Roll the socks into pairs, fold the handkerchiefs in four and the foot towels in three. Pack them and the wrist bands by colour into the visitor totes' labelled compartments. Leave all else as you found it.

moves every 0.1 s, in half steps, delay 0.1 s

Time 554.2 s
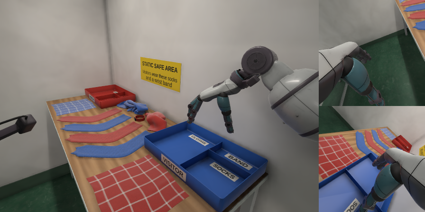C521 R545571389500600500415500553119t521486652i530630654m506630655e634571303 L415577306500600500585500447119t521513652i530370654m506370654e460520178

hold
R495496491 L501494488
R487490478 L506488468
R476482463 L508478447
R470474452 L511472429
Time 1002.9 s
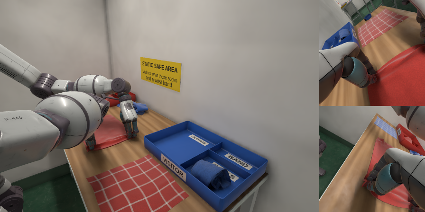C521 R422614419500600500448500586000t521543653i529563655m506562654e432534290 L462615444501600500444500583001t520453653i527432655m506432655e341565485

R498490504498500498500 L497490506496500500500
R495482507494498497500 L495482509494500499500
R493476509494498497500 L495474511494498497500
R490474513494498497500 L492474515494498497500
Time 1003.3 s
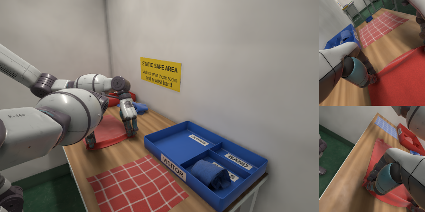C521 R422611421502600498448503585000t521543653i529564655m506562654e433534291 L462611445502600497444503583001t520453653i526432655m506432655e339565487

R488476513494498497500 L488474517492500497500
R488478517494498497500 L485476520494500497500
R485480520494498497500 L485482522495498495500
R483484522493498495500 L485484524495498495500
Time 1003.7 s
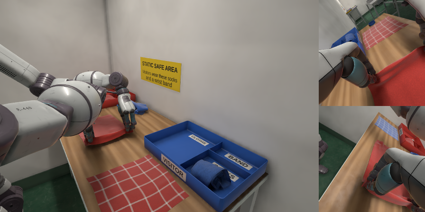C521 R420606424504600494447507584000t521543653i529564655m506562654e435534296 L459606449505600493443508582001t520453653i526432655m506432655e335566490

R483484522495498495500 L483486526494500497500
R483488524494498497500 L480488528494500497500
R483490524494498497500 L480492528494500497500
R483492526494498497500 L480494530494500497500
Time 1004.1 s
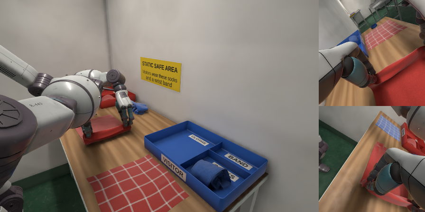C521 R416603429507599490446513583000t521543653i529564655m506562654e437536303 L455603454507599489443513581001t520453653i526432655m506432655e330566494

R481494526494498497500 L480494528494500497500
R481498526494498497500 L480498528496500498500
R481500526496498498500 L480502530496498498500
R481502526497498496500 L480504530494498497500
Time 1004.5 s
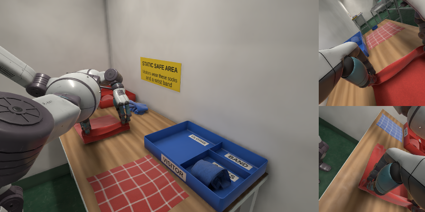C521 R413602434509599486445516582000t521543653i529563655m506562653e438539310 L451602460509599486443517581001t520453653i526432655m506432655e324567497

R481504526495500495500 L480506528494500497500
R481506526494498497500 L480506530495500495500
R481508526494498497500 L480508528495500495500
R481514524495498495500 L480514528494500497500
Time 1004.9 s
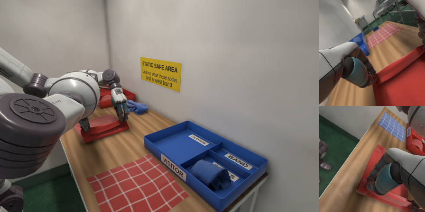C521 R409603439512598483444521580000t521543653i529563655m506562653e439543319 L447603466512598482444522580000t520453653i526432655m506432655e319568498

R483516522495498495500 L483518526494498497500
R485518520495498495500 L485520524495498495500
R488520519495498495500 L485524520495500495500
R490522513495498495500 L490524517495500495500
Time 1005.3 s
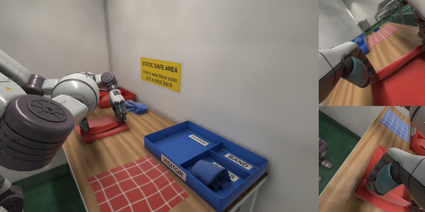C521 R406607444515596479444526579000t521543653i529563655m506562653e438546327 L444607471515596478444527578000t520453653i526431655m506432655e314570499

R493522509495498495500 L492524513494498497500
R493518507494498497500 L495520509494498497500
R496514503 L495516505496500498500
hold
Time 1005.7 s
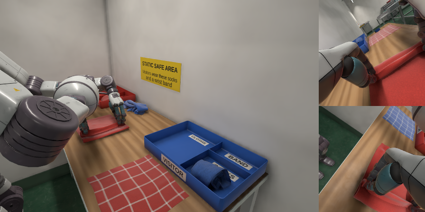C521 R405611445517595475444530577000t521543653i529563655m506562653e438548331 L443611473517595475444531577000t520453653i526431655m506432655e312571498

R498502500500500498500
L502500500
hold
Rt504534487i500479491m501492496 Lt505468487i502524490m501510495
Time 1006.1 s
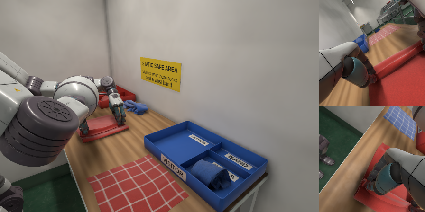C521 R405611445518595475444531577000t521543653i529563655m506562653e437548331 L443611473518595475444531577000t520453653i526431655m506432655e312571497

R502500498502500502500t503522492i500490495m500501498 L500500500502500500500t504481492i503513494m500501497
R502498496503500504500t501497498i501514501m500513500 L502498498504500502500t500506498i500488500m500486499
R503498494505500505500t501480500i502527500m499528502 L502498496505500505500t499525500i496474500m500476500
R502498496505500505500t501475501i501529499m500524501 L505498495505500505500t500529501i498476500m500479501
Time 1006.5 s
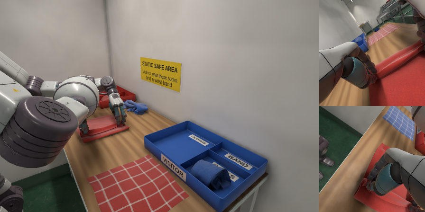C521 R405611445516596478443528578017t521539652i529577655m506577654e437548329 L443611473516596477444528578018t522459652i531421655m506419654e312571498

R502500496506500503500t500480501i501519499m500518500 L503500494505500505500t500521501i499483499m500486501
R504498497504500502500t500493500i500507500 L502500496506500503500t500508500i499494499
R504498497505500505500 L502498496506500503500t500501500i500498500m500498500
R504498497505500505500i500499500 L502498496505500505500
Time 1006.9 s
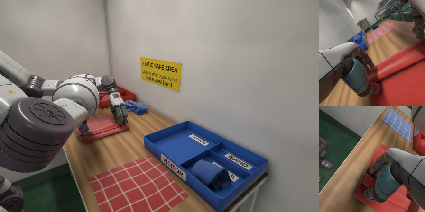C521 R406610444514597481442523578053t522521653i530595655m506594654e437547326 L444611472514597481443523579053t521479653i530406654m506406655e314570499

R503498494505500505500 L502498496503500504500
R502498496506500503500 L502498496504500502500
R505500495504502502500 L502498496506500503500
R503500494503500504500 L503498494505500505500
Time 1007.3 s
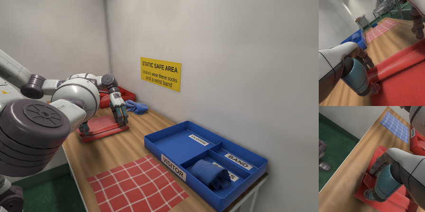C521 R407610443511598485442519579053t522521653i530594655m506594654e437547322 L444611472511598484442519579053t521478653i530405655m506406655e315569499

R502498496505500505500 L503498494505500505500
R502498496505500505500 L504500497505500505500
R504498497506500503500 L504498497506500503500
R504498497506500503500 L502498496506500503500
